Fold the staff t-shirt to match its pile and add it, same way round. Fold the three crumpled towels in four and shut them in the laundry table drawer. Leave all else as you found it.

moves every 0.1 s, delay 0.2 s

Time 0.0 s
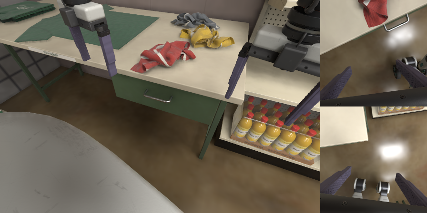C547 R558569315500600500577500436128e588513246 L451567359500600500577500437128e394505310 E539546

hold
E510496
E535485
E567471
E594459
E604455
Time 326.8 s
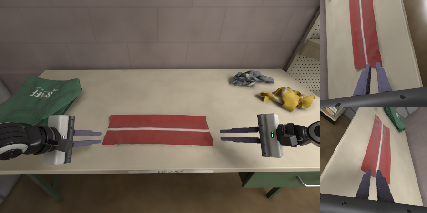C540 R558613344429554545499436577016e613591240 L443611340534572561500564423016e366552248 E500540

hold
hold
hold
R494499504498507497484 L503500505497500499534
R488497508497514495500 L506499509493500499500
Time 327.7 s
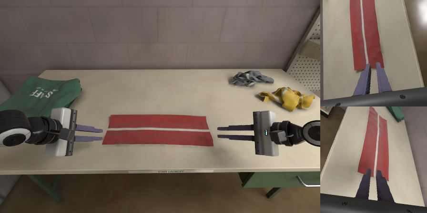C540 R554611347443561555509439578000e612591241 L445611344535577553501557418024e369553255 E500540

R487494509497516493500 L507499510492500499500
R488495509497516493500 L507499510493500499500
R488495509498516494500 L507499510493500499500
R487494508498516494500 L507499511493501499500
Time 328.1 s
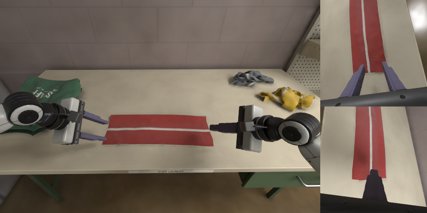C540 R548609350464569563522441577000e605594250 L448610348537582544501546411050e374555264 E500540

R487494508497516493500 L507499511493501499500
R488496508497516493500 L507499510493500499500
R491502508497516494500 L509502509492500499500
R493507508497515494500 L510506509492500499500e516500518
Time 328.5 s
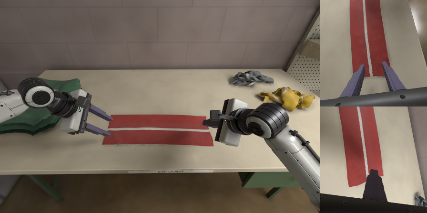C540 R542607354486574566535441573000e592595262 L452610353538586534501536407050e380555272 E500540

R494510509497515493500 L511508509493500499500e516499517
R494511509497516493500 L510508508493500499500
R494510508497516494500 L510507508493500499500
R494510508497515494500 L510508508493501500500
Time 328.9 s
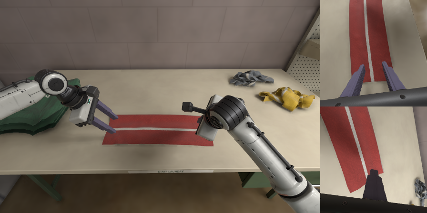C540 R539610358510577563545440566000e578595272 L456612357540589523501525403050e388555280 E500540

R494510507497515493500 L511508509493501500500
R493510507497515493500 L511508509493500499500
R493509507498516494500 L510508509493500499500
R493509507498516494500 L510507509493500499500
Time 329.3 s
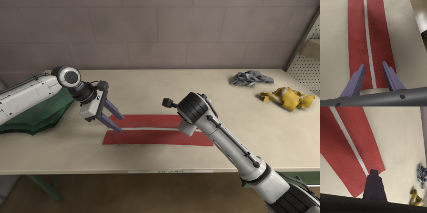C540 R536614361529578556553438558000e567592277 L460615360541590514500515401050e395556285 E500540

R493509507497515494500 L510507509493500499500
R493510506497514494500 L510508508493500499500
R496513503499508496500 L506511505
R499514501500502499500 L502514502
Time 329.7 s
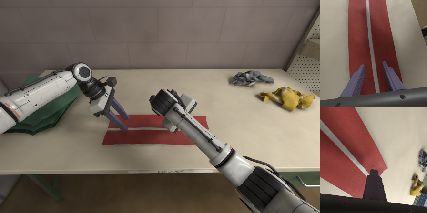C540 R533618365551575541560434545000e547583285 L465619364543590502500502400050e411556294 E500540

R501510500 L500510500
hold
hold
hold
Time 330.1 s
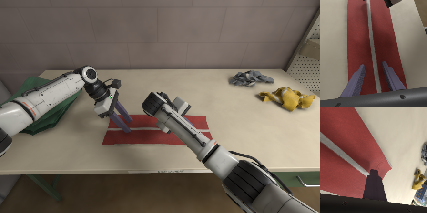C540 R532623365555574538561433543000e546583284 L467624365543590500500500400050e413558294 E500540

hold
R501501500 L500502500
R501502500 L501503500
R501502501 L502503500
R501502501 L502502500
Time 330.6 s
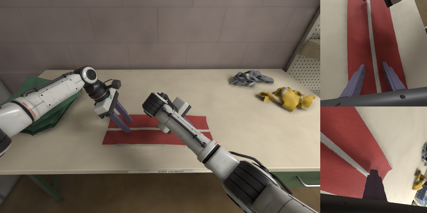C540 R533623365554575538561433543000e546583284 L466624365543590500501500400050e413558294 E500540

R501501501 L501503500
R501501501 L501503500
hold
hold
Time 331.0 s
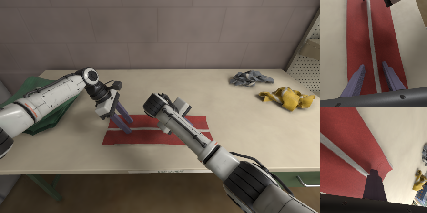C540 R533624366554575538561433543000e546583284 L467625365543590500501500400050e413558294 E500540

hold
R501501504500497500500 L501501497500497500500
R501501511500492500500 L502502491500491500500
R500500516500487500500 L503502487499487500500
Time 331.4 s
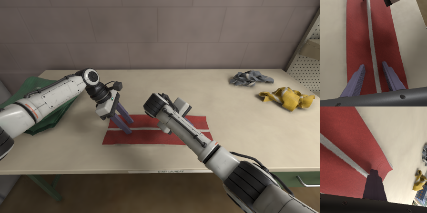C540 R533624366554575539560433544000e547583284 L468625365543590501502500400050e412559293 E500540

R499500517500486500500 L504503485499486500500
R500502518500486500500 L506504485499486500500
R499503518500486500500 L507505485499487500500
R498503518500486500500 L507505484499487500500
